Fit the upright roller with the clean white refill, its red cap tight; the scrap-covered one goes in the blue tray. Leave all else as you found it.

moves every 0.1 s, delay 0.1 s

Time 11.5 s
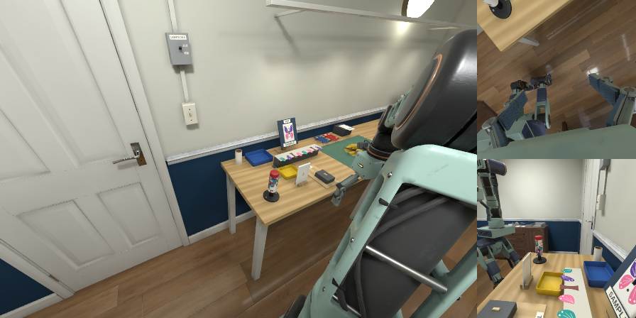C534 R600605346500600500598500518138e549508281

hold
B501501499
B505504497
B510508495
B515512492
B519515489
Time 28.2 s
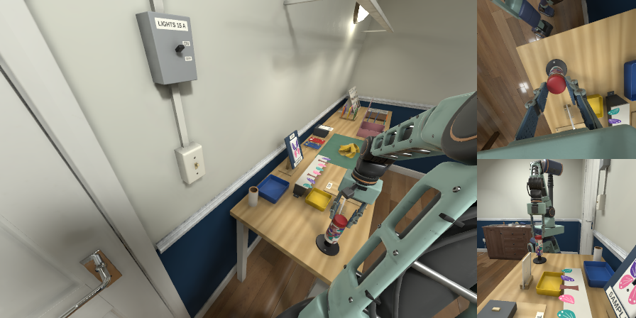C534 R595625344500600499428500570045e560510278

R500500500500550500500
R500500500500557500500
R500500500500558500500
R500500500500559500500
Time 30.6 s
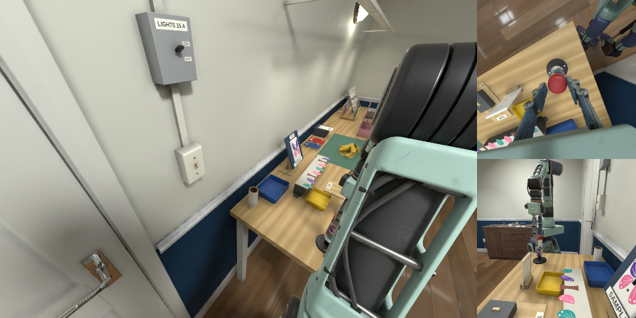C534 R595625344500600500421500439043e548509287

R501500502501450500500
R501500502501441499500
R501500502501438499500
R501500502501437500500
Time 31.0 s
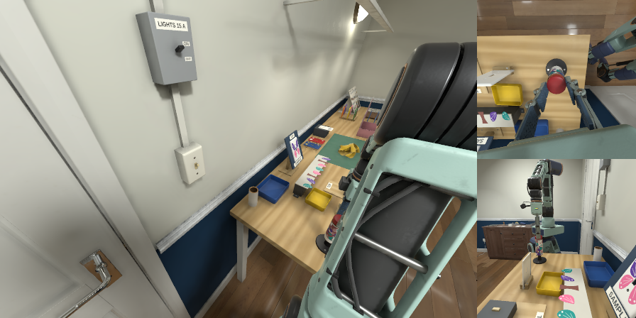C534 R595625344500600499479499402042e549509286

R501500502501439500500
R501500502501439500500
R501500502501439500500
R501500502501439500500
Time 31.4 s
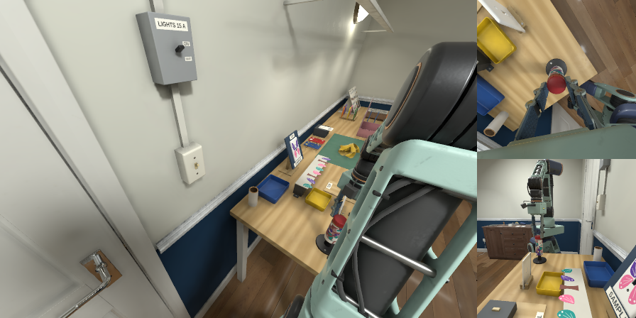C534 R595625344500600499564499423042e551509285

R501501501501438500500e508500493
R501501501501438500500
R502501501501439501500
R502501501501437501500
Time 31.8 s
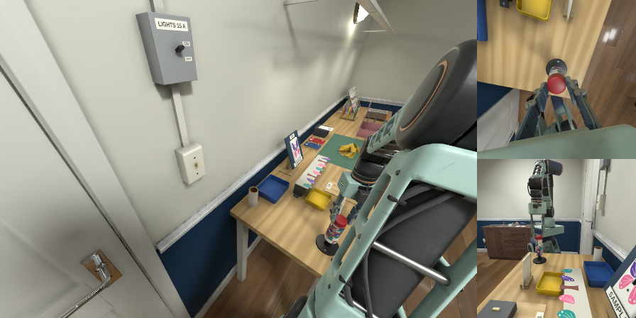C534 R595625344501600499600499502042e553509283

R502501501501439501500
R502501502501439500500
R502501502500439500500
R502501502500439500500
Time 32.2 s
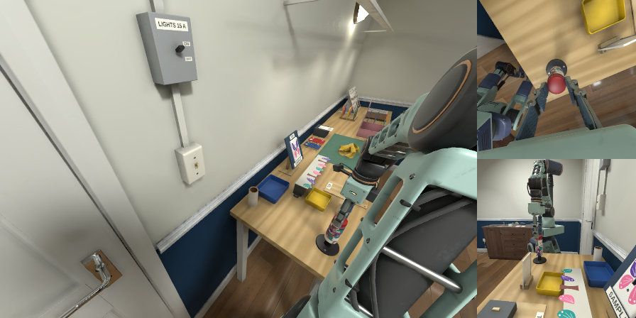C534 R595625344500600500561500579042e556509281

R502501502501438500500
R502501502501438500500
R502501502501438499500
R502501502501439499500e510502493
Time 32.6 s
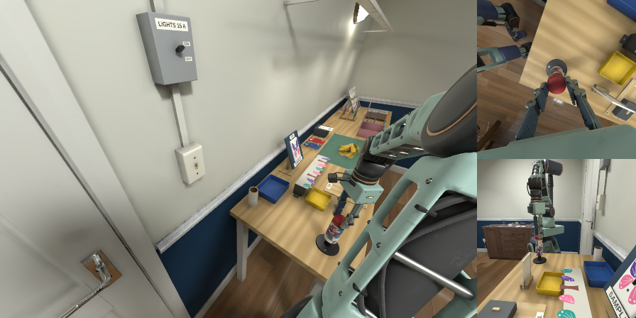C534 R595625344500600499476501597042e558510279

R502501502501443500500
R502501502501463500500
hold
hold
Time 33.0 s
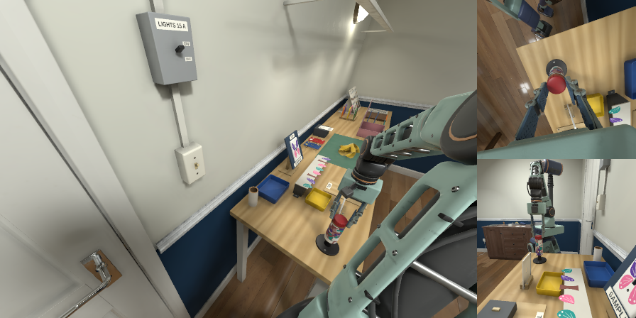C534 R595625344500600499422501563042e561511278

hold
R502500502501507500511
R502500502501518500500
R502500502501535500500
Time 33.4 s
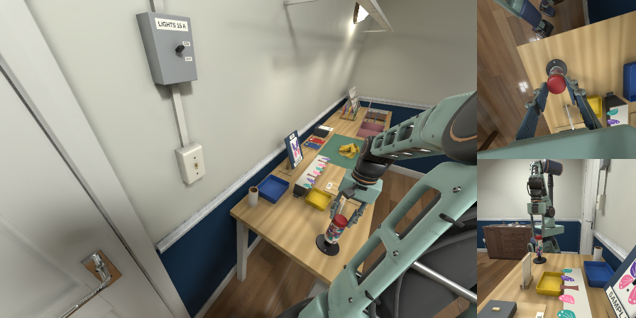C534 R595625344500600499427500568047e560510278

R500500500500550500500
R499499500500558500500
R500500500500559500500
R500500500500559500500
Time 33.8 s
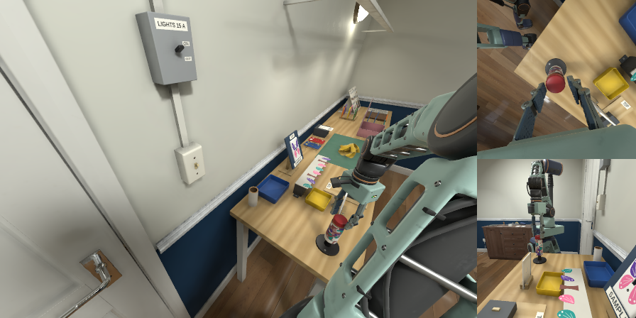C534 R595625344500600500492500600054e557510280

R500500500500559501500
R500500500499559501500
R500500500499559500500
R500500500499560500500
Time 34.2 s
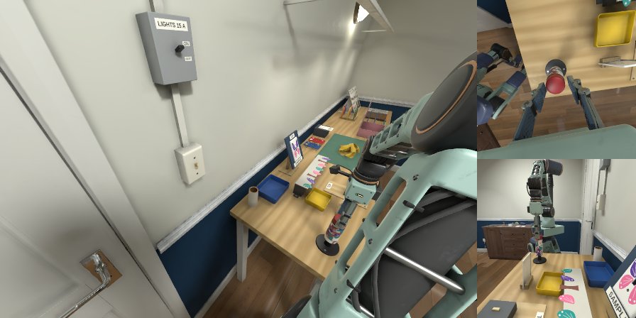C534 R595625344500600500572500570054e554509282

R500500500500560500500e497500502
R500500500500559500500
R500501500500559500500
R500500500500560500500
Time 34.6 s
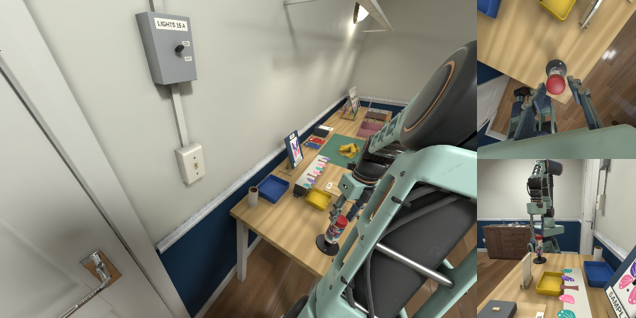C534 R595625344500600500599500488054e552509283

R500500500500560501500
R500500500500560501500
R500500500500559500500
R500500500499560500500
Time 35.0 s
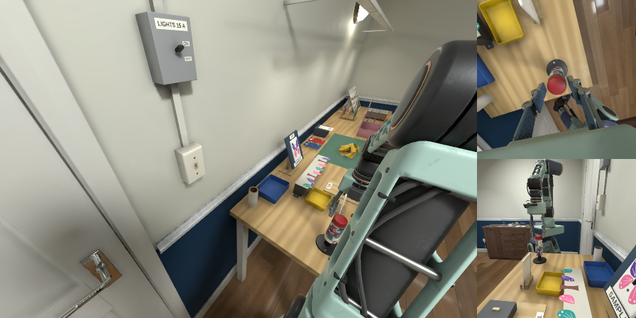C534 R595625344500600500554500416054e550509285

R500500500500560500500
R500500500500560500500
R500500500500558500500e499500501
R500500500500560500500
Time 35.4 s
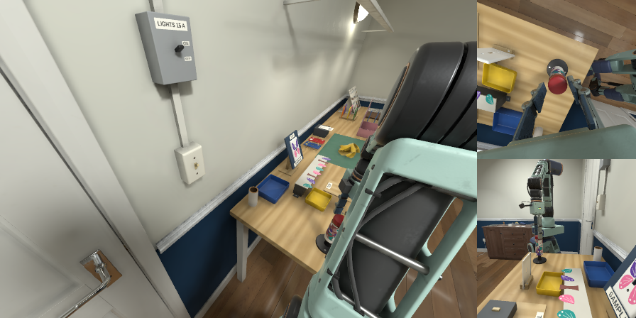C534 R595625344500600500469500405054e548509286

R501500500500555500478
R500500500500531500500
R500500500500502500500
R501500501500472500500
